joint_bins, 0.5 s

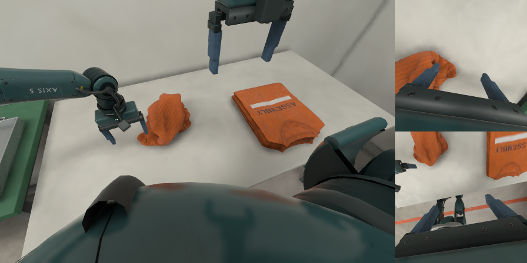R joints 137 55 -108 116 -57 98 -120, 351 -223 1214, 0 0 -100, 0 -100 0, 110. L joints 100 15 -121 84 -76 63 -117, 492 62 934, 0 -1 -100, 0 100 -1, 98. Torso joints 459. Base. Head -22 52. Camera 99 -28 1380, 57 -23 -79, -37 -93 0

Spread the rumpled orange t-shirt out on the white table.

128 128 128 128 128 128 128 255 122 133 132 113 143 130 160 227 128 128 128 128 128 128
